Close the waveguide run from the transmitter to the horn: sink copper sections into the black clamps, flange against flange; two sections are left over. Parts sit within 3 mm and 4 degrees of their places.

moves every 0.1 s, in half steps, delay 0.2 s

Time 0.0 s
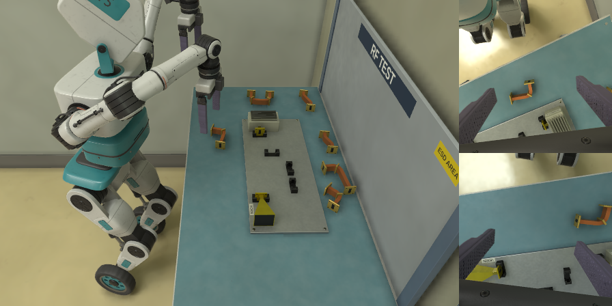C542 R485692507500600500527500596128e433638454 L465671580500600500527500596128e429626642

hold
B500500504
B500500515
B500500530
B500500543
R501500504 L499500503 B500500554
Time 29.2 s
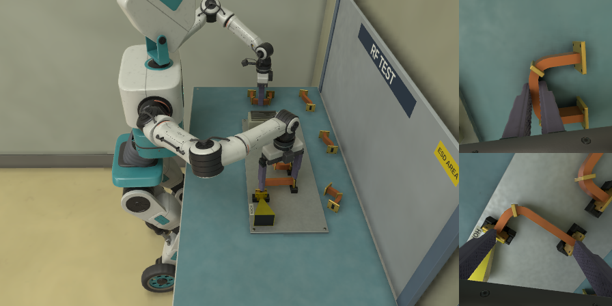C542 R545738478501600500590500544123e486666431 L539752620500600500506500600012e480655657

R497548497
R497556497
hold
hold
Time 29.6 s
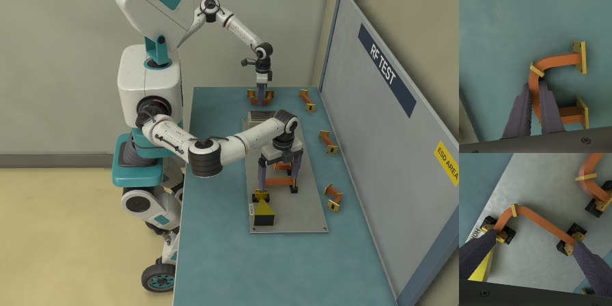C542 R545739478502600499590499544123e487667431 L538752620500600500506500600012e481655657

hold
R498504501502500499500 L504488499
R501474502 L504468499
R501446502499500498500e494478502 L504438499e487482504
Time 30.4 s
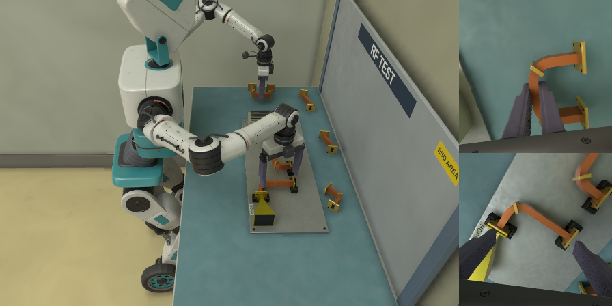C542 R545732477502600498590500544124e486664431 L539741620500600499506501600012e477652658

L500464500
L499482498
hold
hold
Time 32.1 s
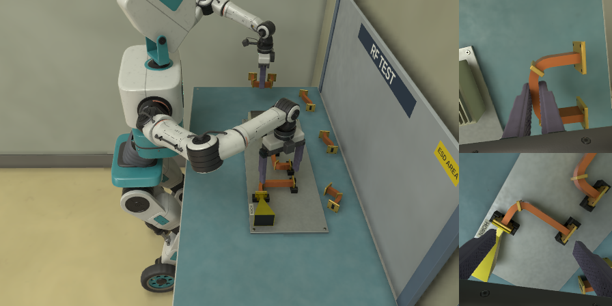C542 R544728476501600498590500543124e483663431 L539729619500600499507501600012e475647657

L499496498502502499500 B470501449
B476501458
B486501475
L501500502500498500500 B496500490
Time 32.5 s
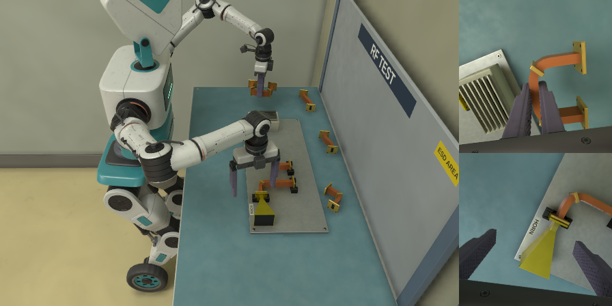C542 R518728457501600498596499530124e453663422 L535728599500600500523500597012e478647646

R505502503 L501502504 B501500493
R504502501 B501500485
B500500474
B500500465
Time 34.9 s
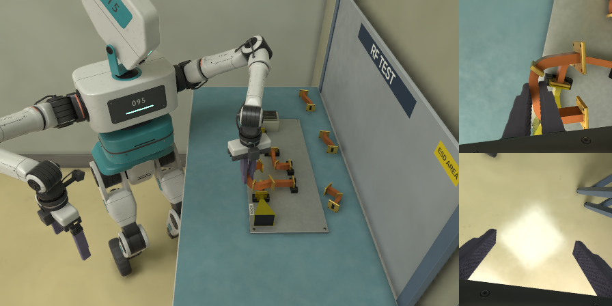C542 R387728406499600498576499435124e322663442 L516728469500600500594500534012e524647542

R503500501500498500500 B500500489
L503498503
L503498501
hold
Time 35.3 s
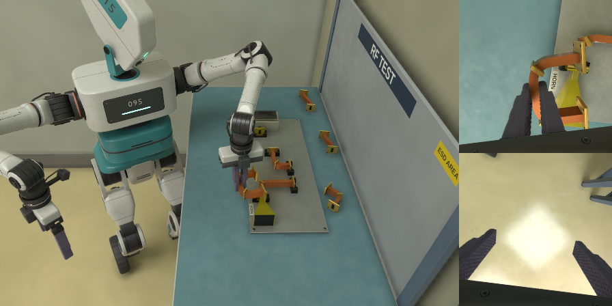C542 R378728407499600498572499430124e315663448 L510728461500600500596500528012e524647534

hold
hold
L510498505500488500500
L520500511500476500500
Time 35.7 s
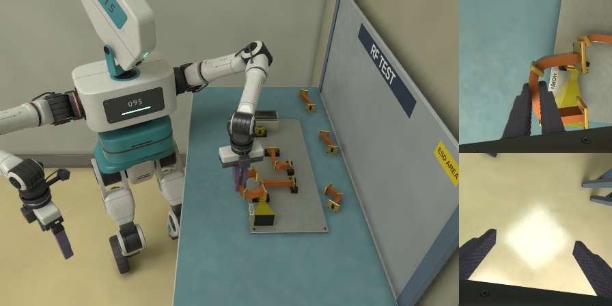C542 R378728407499600498572499431124e315663448 L510728461500600500596500528012e524647534

L531500518500462500500
L540500521499452498500
L544500522499448498500
L544500522500446500500
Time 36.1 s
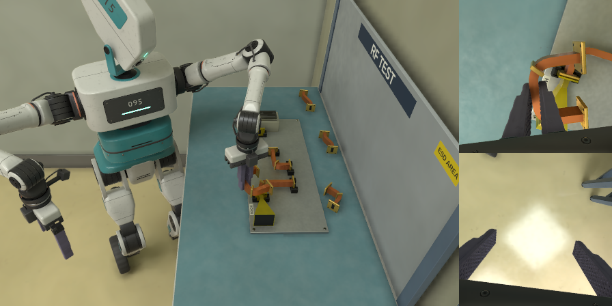C542 R378728407499600498572499431124e315663448 L516729464499600500587501549012e525647537

L545500524500444500500
L545500524502446499500
L543500524502446499500
L545500524499446498500
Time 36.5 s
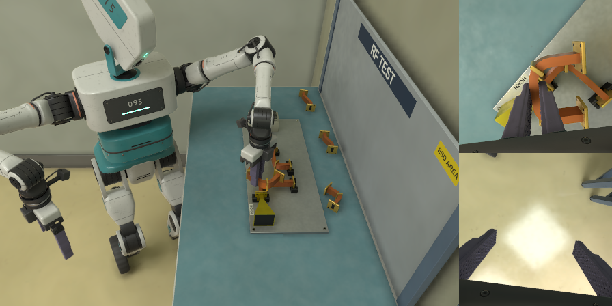C542 R378728407499600498572499430124e315663448 L526729469500600499560501580012e527646543

L545500524499446498500
L544500522502446499500e508506519
L544500522502446499500e507506517
L545502524502446499500
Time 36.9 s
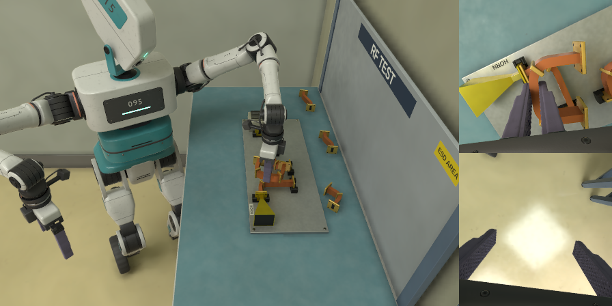C542 R378728407499600498572499430124e315663448 L536730475500600499521501598012e528646548

L545500524499446498500
L543500524499446498500
L544500522500446500500
L544502522500446500500
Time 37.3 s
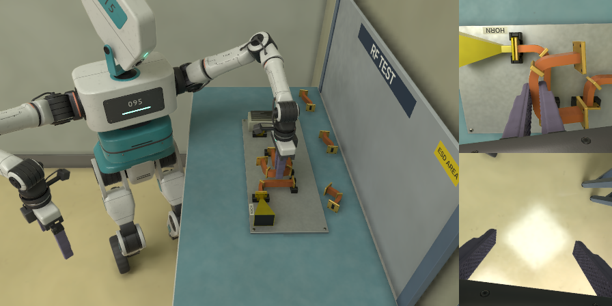C542 R378728407499600498572499430124e315663448 L546730480501600499479501598012e529647551

L545502524502446499500
L545500524502446499500
L543500522500446500500
L543500522500446500500
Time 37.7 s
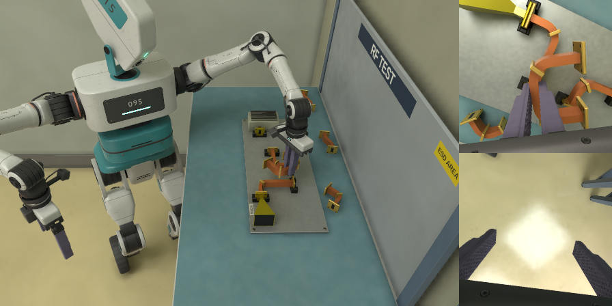C542 R378728407499600498572499430124e315663448 L556731485500600500441500581012e530647554

L545500524502446499500
L545500524502446499500
L543502524499446498500
L543504524499446498500
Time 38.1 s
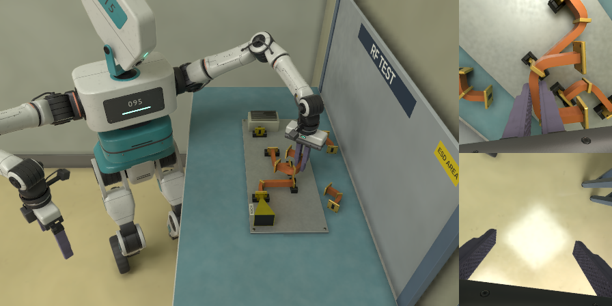C542 R378728407499600498572499430124e315663448 L566732490500600500413500549012e531648554

L540506521500450500500
L535510518500456500500
L527514513500468500500
L518514509500480500500
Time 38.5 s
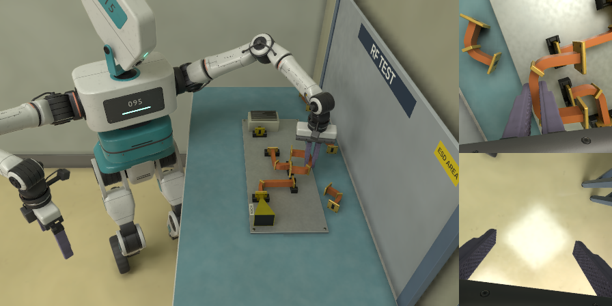C542 R378728407499600498572499430124e315663448 L575733495500600500401500511012e531649554

hold
hold
hold
L500498500
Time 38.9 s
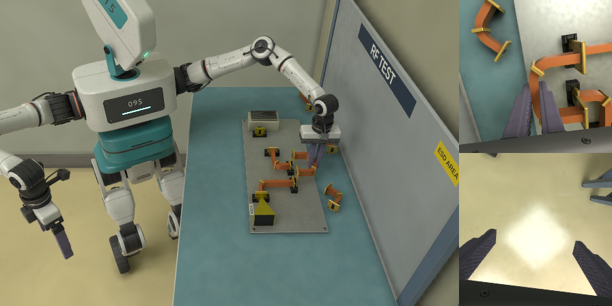C542 R378728407499600498572499430124e315663448 L578736496501600500400501498012e532651553

L500500500
L500508500
L500516500501500502500
L501522502
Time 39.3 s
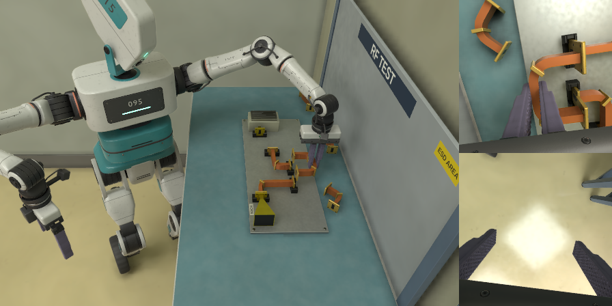C542 R378728407499600498572499430124e315663448 L579736496501600500400501498012e532651553

L500524500
L497524499
L497526499
L500526500
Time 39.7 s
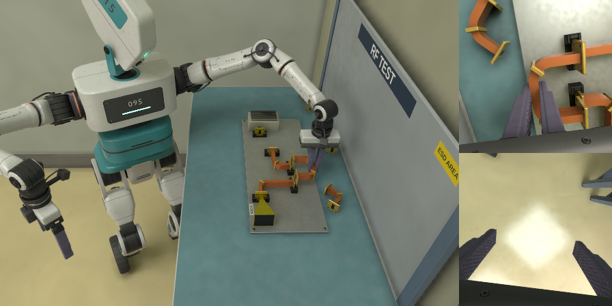C542 R378728407499600498572499430124e315663448 L579741496500600501400500498012e533653552

L503526501499500498500
L509528501500500492500
L513538502502500487500
L516544503
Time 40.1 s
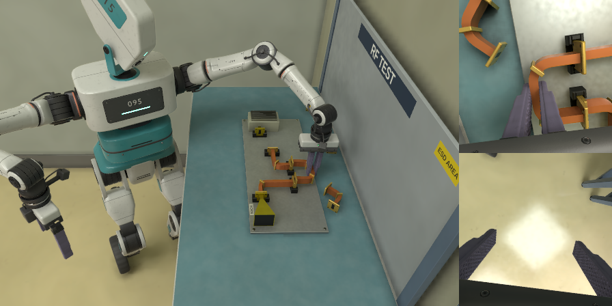C542 R378728408499600498572499431124e315663448 L578746496499600500400499498012e534655552

L516546503500500487500
L516544503
L516540503
hold
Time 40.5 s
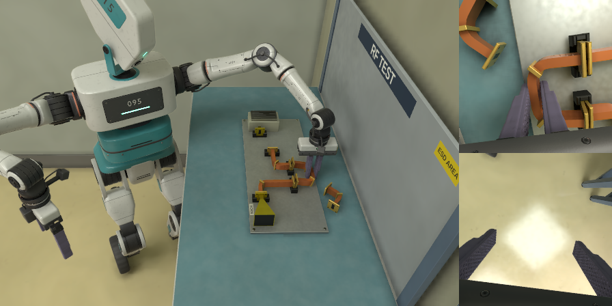C542 R378728408499600498572499430124e315663448 L579749496501600500400501498016e534657551

hold
L507520502501500496511
L502504499500500500540
L500500500499500498540
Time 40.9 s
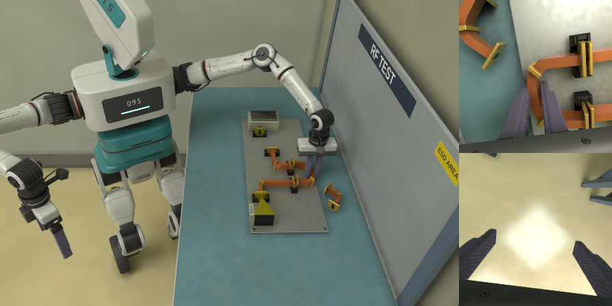C542 R377728408499600498572499430124e315663448 L579750496502600500400502498017e534657551

L500502500501500496540
L503508501500500494540
L502502499501500496537
hold
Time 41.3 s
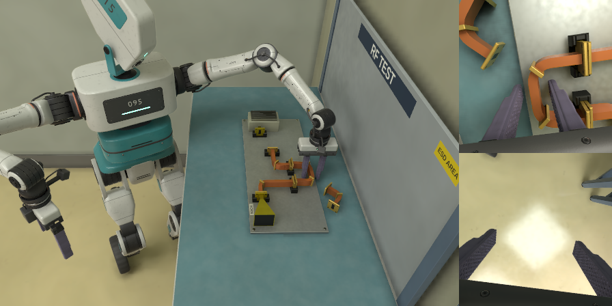C542 R378728407499600498572499430124e315663448 L578750496500600500400500498052e534657551

L502498499
hold
L500496500
L500480500
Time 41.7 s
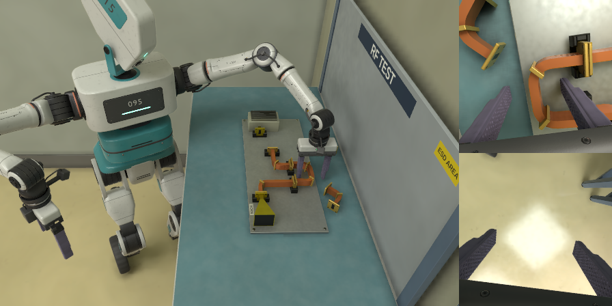C542 R378728407499600498572499430124e315663448 L579750496502600500400502498079e534656551

L500460500500498500500
L500446500500490500500
L498444501500480500500
L494462500500468500500
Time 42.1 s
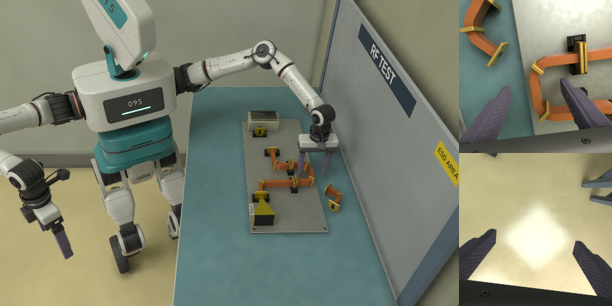C542 R378728407499600498572499430124e315663448 L579744496502600500400502496079e533654552

L487480500501458502500e495488504
L485492500501454502500
L484496501500452500500
L482496502500452500500
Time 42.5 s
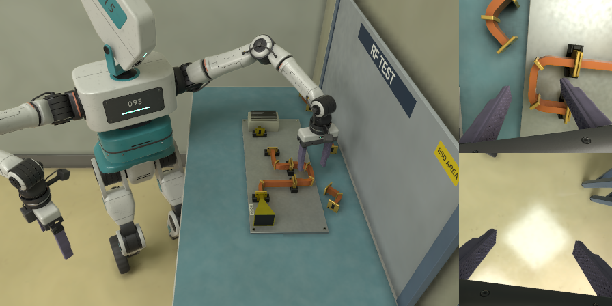C542 R378728407499600498572499430124e315663448 L577736496501600500405501470079e532650553

L481496500500454500500
L481500500500454500500
L482500502500454500500e495492506
L481500500499454503500e501500510
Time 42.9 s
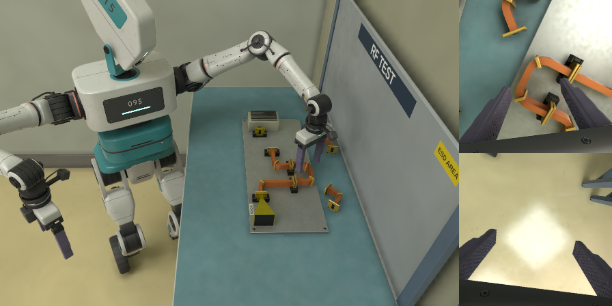C542 R378728407499600498572499430124e315663448 L573735496501600501422501438079e530646554

L481500500499452503500e499496509
L481500500500452500500e501498510
L481500500500454500500e499498511
L484502501500454500500e495492506
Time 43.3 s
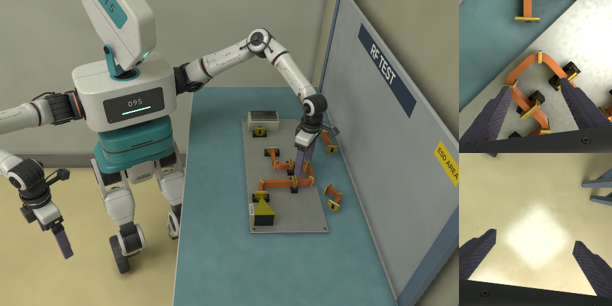C542 R378728407499600498572499430124e315663448 L569736496500600500446500416079e529645555

L484502501500454500500e497494505
L483504499500456500500e501500510
L485506500500460500500
L490508501500472500500
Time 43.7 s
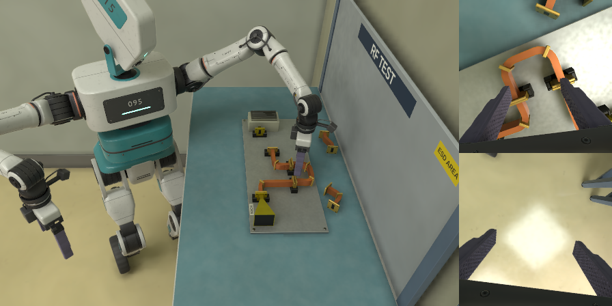C542 R378728407499600498572499430124e315663448 L565736496500600500478500402079e529644557

L494510500500482500500
L494514500
L494518500
L494520500
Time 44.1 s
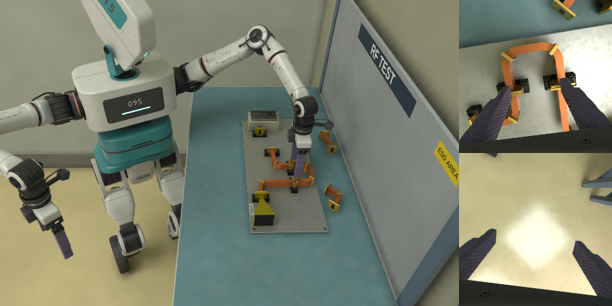C542 R378728407499600498572499430124e315663448 L563738496500600500502500400079e528643557

L494520500
L492528500501500502500
L492532502
L495530504
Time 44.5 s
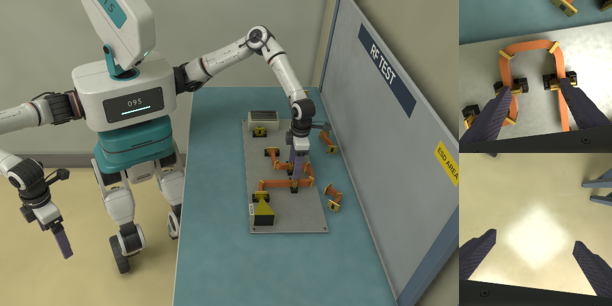C542 R378728408499600498572499430124e315663448 L562740496501600500502500400078e528643557

L493534504
L493536504
hold
hold
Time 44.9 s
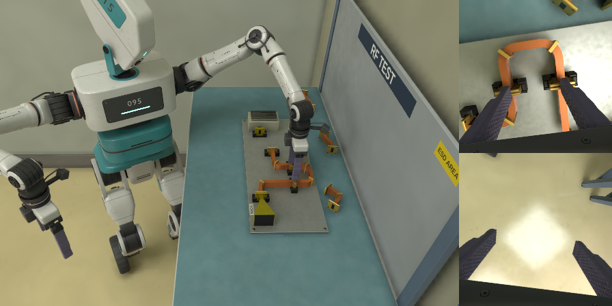C542 R378728408499600498572499431124e315663448 L561741496502600500503500400078e528643556

L497514503501500504500
L501492502501500502470
L502478508
L504470520499504498500
L514478552499514498500
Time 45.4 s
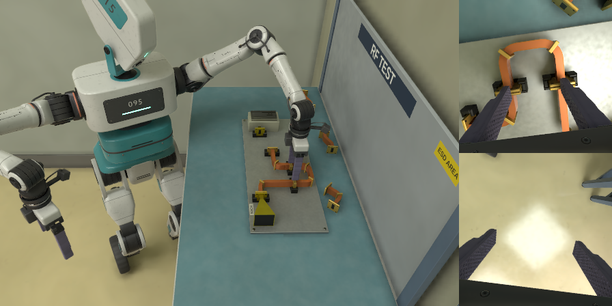C542 R378728407499600498572499430124e315663448 L561740496501600500503500400079e528643557

L525486587501524497500
L527494601501528497500
L526498603499528498500
L526500603499528498500
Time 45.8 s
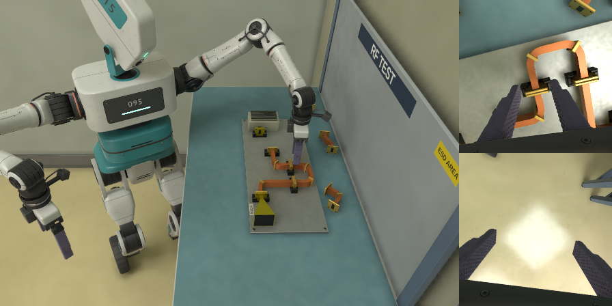C542 R378728407499600498572499430124e315663448 L564736507503600500493500400048e528642569

L526500603501528497500
L526500603501528497500
L526500605501528497500
L526500605501528497500
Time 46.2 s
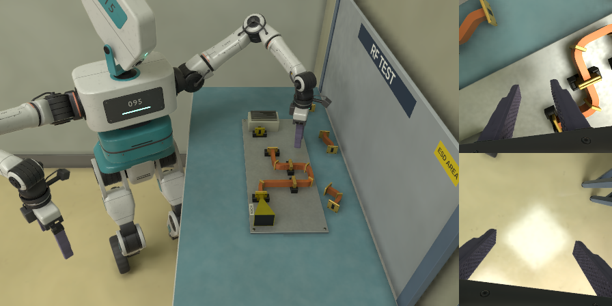C542 R378728407499600498572499430124e315663448 L571736533505600497469499405048e526647591

L527500607501528496500
L527500607501528496500
L526498605501528497500
L528498602501528497500
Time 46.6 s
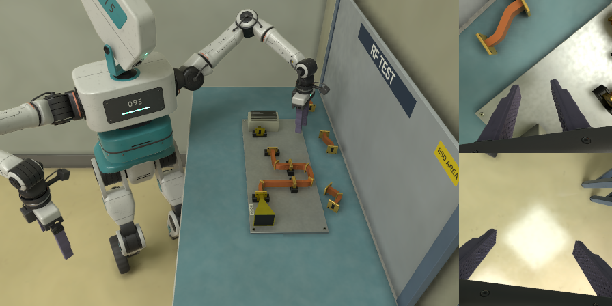C542 R378728407499600498572499430124e315663448 L576736556506600495449499414048e519648605

L528500602501528497500
L526500603499528498500
L526500603499528498500
L526500603499528498500
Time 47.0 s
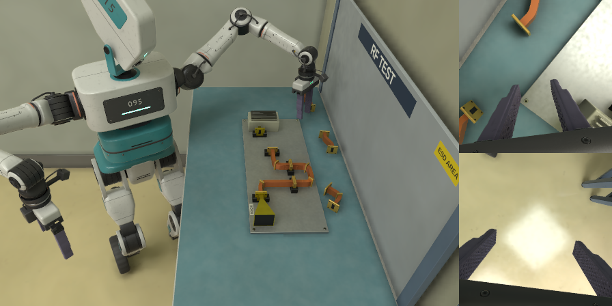C542 R378728407499600498572499430124e315663448 L582736578507600493431499427048e512650614

L525500601499530498500
L525500601499530498500
L525502601499528498500
L525506595499526498500
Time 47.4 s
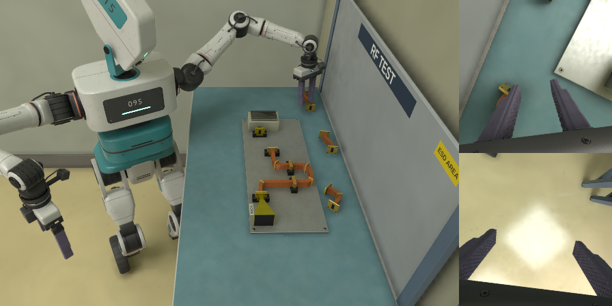C542 R378728407499600498572499430124e315663448 L588736601506599490417499444048e510655619

L522510583499524498530
L514518558501518497500
L509522535502510499500
L505514515502504499500
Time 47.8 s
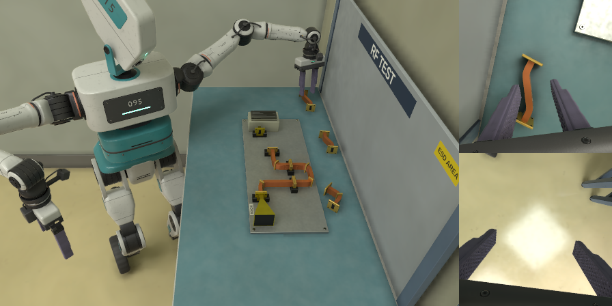C542 R378728407499600498572499430124e315663448 L593737621505599487408499460048e515663619

L503506503
hold
hold
hold
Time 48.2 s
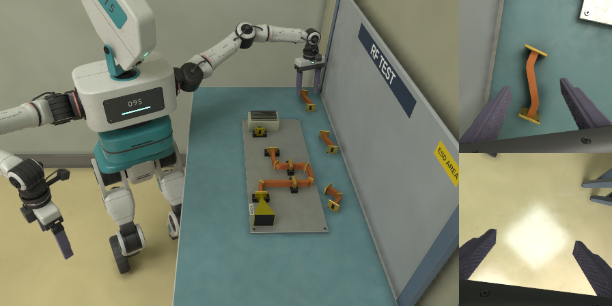C542 R378728407499600498572499430124e315663448 L593740624505599487407500463078e517667618

hold
L504512499500500500470
L508524498
L508536498500498500500
L506542498
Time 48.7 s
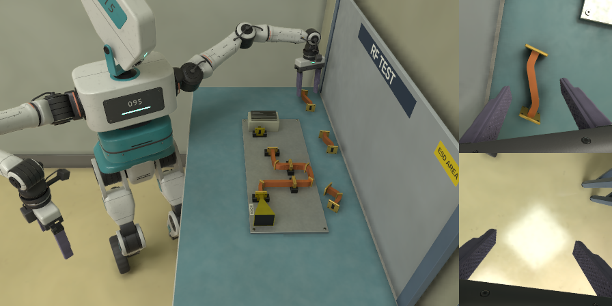C542 R378728407499600498572499430124e315663448 L594741624505599487407500463078e517667618

L502538499
L500530500
L500520500
L500512500
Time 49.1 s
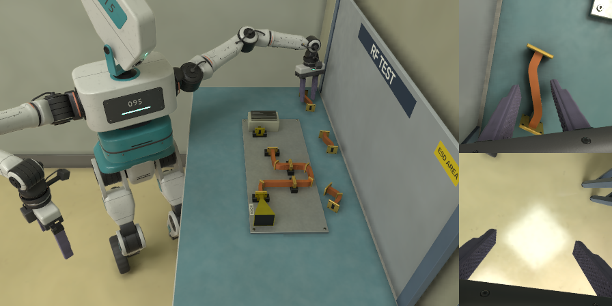C542 R378728407499600498572499431124e315663448 L595749623505599487407500462048e519671617

hold
hold
L500500500500500500460
L500500500500500500460
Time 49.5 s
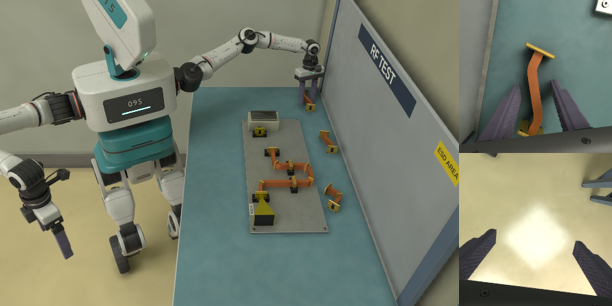C542 R378728407499600498572499430124e315663448 L595752623505599487407500463048e519672617

L500500500500500500460
hold
L500500500500500500460
hold
hold
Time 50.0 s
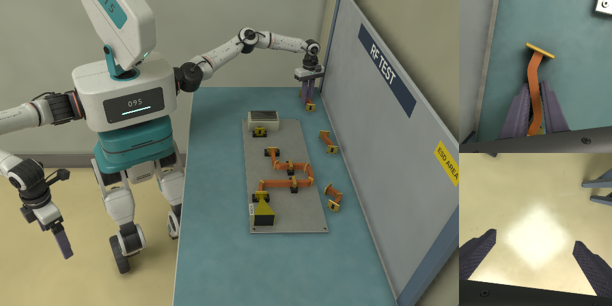C542 R378728407499600498572499430124e315663448 L595752623505599487407500463012e519672617

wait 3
L500478500
L499452498
L493424492500498500500
L485408479500496500500
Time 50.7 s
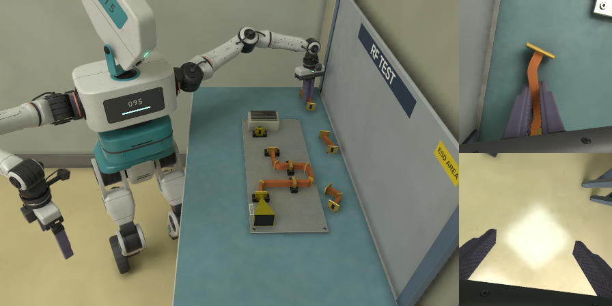C542 R378728407499600498572499430124e315663448 L595749623505599487407500463012e519671617

L468418458499494498500
L452442433497494499500e444448528
L444468419498494501500
L442486413498494501500
